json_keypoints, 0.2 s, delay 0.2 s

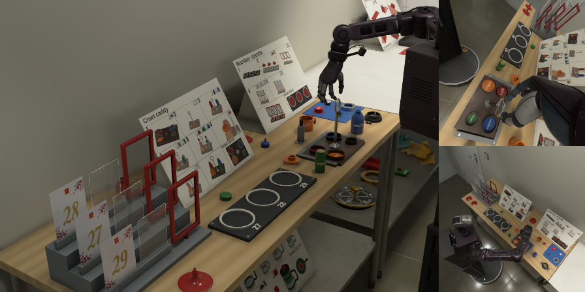R 519 -111 213, 3 -37 -93, -8 92 -37, 39, tips 13 22 104, 18 57 105, 3 89 105, -11 90 102, -24 87 86. Base. Camera -824 1287 926, 75 -51 -43, -57 -82 -2
{"arm": {"points": [515.6, -66.5, 324.0, 521.5, -138.0, 223.5, 516.7, -83.8, 201.7], "thumb": [13.0, 21.8, 104.3], "index": [17.7, 56.7, 105.0], "middle": [3.3, 89.4, 105.1], "ring": [-10.8, 90.3, 102.5], "little": [-23.6, 86.9, 86.3]}, "base": [0.0, 0.0, 0.000]}

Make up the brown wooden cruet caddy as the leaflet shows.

{"arm": {"points": [480.5, -84.6, 321.3, 539.5, -125.4, 220.8, 494.5, -94.3, 199.0], "thumb": [13.2, 22.0, 104.3], "index": [17.7, 56.8, 105.0], "middle": [3.3, 89.6, 105.1], "ring": [-10.8, 90.5, 102.4], "little": [-23.9, 87.9, 85.4]}, "base": [0.0, -0.1, 0.000]}
